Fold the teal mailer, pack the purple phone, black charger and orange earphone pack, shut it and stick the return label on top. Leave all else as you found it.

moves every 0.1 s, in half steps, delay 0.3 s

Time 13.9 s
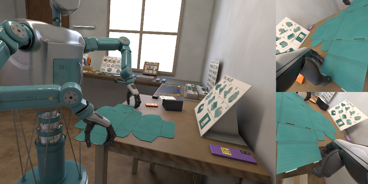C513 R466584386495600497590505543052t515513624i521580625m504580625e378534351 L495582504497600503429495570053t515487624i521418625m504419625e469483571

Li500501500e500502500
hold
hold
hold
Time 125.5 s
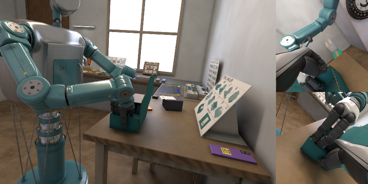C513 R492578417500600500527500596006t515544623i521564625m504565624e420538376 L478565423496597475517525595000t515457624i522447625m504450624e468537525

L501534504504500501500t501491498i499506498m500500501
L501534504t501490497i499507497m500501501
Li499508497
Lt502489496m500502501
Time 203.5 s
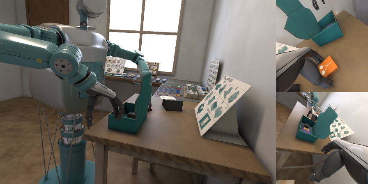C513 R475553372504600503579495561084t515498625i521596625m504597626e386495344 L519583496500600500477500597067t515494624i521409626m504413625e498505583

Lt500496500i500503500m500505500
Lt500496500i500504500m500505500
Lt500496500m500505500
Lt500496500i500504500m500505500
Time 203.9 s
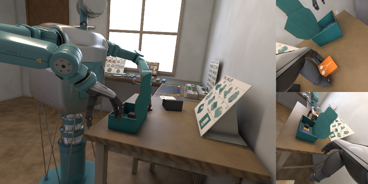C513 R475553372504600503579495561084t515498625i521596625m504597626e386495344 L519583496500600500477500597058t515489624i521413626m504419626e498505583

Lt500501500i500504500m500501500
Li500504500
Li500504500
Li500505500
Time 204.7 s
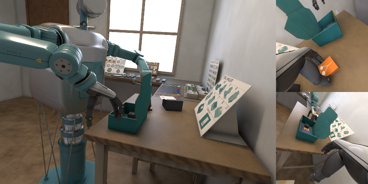C513 R475553372504600503579495561084t515498625i521596625m504597626e386495344 L519582496500600500477500597051t515489624i521423626m504423626e498505583

Lt501485499i500507499m500505499
Lt501483498i500510498m500505499
Lm500505499
Lt501483498i499512498m500507499
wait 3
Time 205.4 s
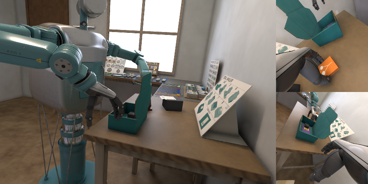C513 R475553372504600503579495561084t515498625i521596625m504597626e386495344 L519583496500600500477500597047t515486624i521425626m504424625e498505583

L500482500
L496458501
R500500500 L484428499500502500500
L468406494
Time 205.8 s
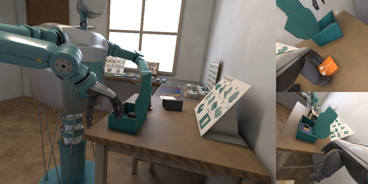C513 R475553372504600503579495561084t515498625i521596625m504597626e386495344 L519581496500600500477500597046t515487624i521425626m504425626e497504583

L456406478500498500500
L452420458500494500500e517476486
L452452431501486502500
L453482408501478502500
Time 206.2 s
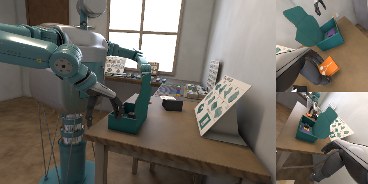C513 R475553372504600503579494561084t515498625i521596625m504597626e386495344 L514566495501600500478500598046t515487624i521425626m504425626e495499587

L454496398500474500500
L455498394498472499500
L459500395498464499500e562534352
L464500399498454499500e545532338
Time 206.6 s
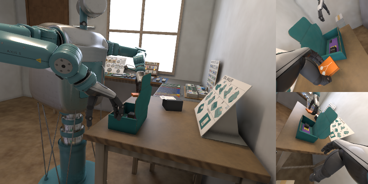C513 R475553372504600503579495561084t515498625i521596625m504597626e386495344 L504558479500600501467499594046t515487624i521425626m504425626e508500570

L472500408498446499500e526532341
L479502418498442499500e505532349
L484504424500440500500e490530357
L486504424500440500500e475528363
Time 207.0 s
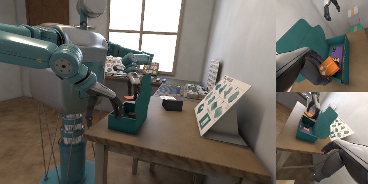C513 R475553372504600503579495561084t515498625i521596625m504597626e386495344 L495557458500600500441500581046t515487624i521425626m504425626e518507538

L487504425500440500500e468510371
L488504431500444500500e467482383
L492502458501466498500e476478428
L496500484499488498500e491490474
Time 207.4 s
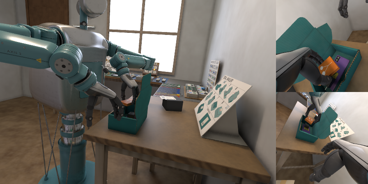C513 R475553372504600503579495561084t515498625i521596625m504597626e386495344 L492558441499600500412499548046t515487624i521425626m504425626e513512508

hold
hold
L500500500
L502516501
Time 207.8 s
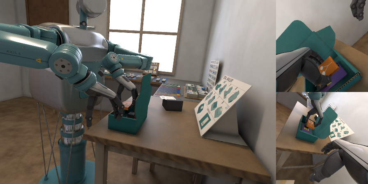C513 R475553372504600503579495561084t515498625i521596625m504597626e386495344 L491559433500600500404500528046t515487624i521425626m504425626e510510499

L506542500
L509560499t500483497i500511498m500506498
L507566498
L506560500e494522505
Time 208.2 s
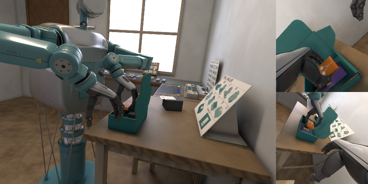C513 R475553372504600503579495561084t515498625i521596625m504597626e386495344 L491563433500600500404500528046t515487624i521425626m504425626e510512500

L504546499
L502534499
L500528500
L500520500
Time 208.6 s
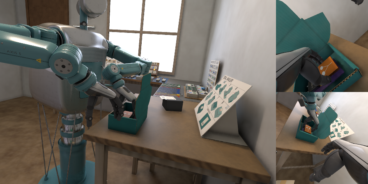C513 R475553372504600503579495561084t515498625i521596625m504597626e386495344 L493575433500600500404500528046t514487624i521425626m504425625e509517500

L500510500
hold
hold
hold
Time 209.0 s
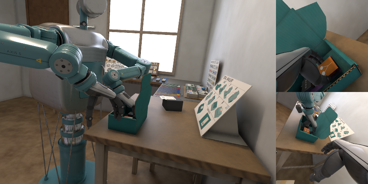C513 R475553372504600503579495561084t515498625i521596625m504597626e386495344 L493579433500600500404500528046t514487624i521425626m504425625e508519501

Lt500491499i500506499m500503499
Lt500499500i500501500m500501500
Lt500501500i500499500m500499500
Lt500501500i500498500m500498500
Lt500501500i500498500m500497500
Lt500502500i500497500m500497500
Lt500505500i500492500m500493500
Lt501504500
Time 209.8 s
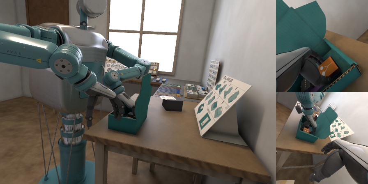C513 R475553372504600503579495561084t515498625i521596625m504597626e386495344 L493579433500600500404500528051t514489624i521423626m504422625e508519501

Lt501501500
hold
hold
Lt500499500
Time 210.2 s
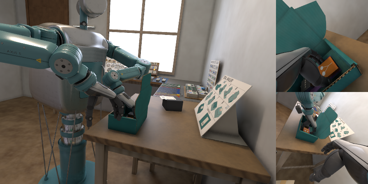C513 R475553372504600503579495561084t515498625i521596625m504597626e386495344 L493579433500600500404500528061t515492624i521415626m504416625e508519501

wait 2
L500480500
L500458500
L496442501
L491434503e509466492
L484426504e508452488
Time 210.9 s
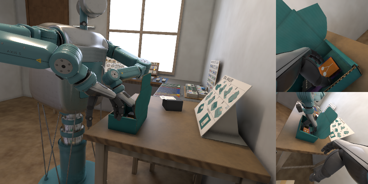C513 R475553372504600503579495561084t515498625i521596625m504597626e386495344 L493575433500600500404500528061t515492624i521415626m504415625e509518501

L482428505e509440486
L489454503e505454489
L496484501
L500498500
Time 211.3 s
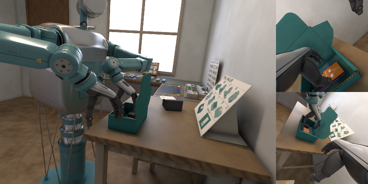C513 R475553372504600503579494561084t515498625i521596625m504597626e386495344 L490560434500600499404501529061t515492624i521415626m504415625e511508499

hold
hold
B496498501
B486494504
B472488508
